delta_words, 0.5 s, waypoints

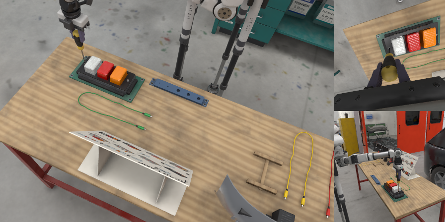R -300 882 870, 0 100 0, 90 0 -44, 31. Base. Camera 1106, 7 86 51, 100 -8 0

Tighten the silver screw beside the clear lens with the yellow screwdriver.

R left 1 up 3 ccw 11 close 9 B500500500
